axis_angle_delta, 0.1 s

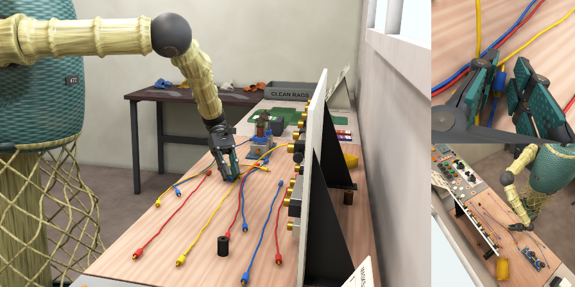R 646 216 31, 47 -53 -71, -75 -66 -1, 23. Camera 1089 -1113 527, -34 90 -27, 94 35 0

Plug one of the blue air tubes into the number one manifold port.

position: 0.2 -0.1 -0.2
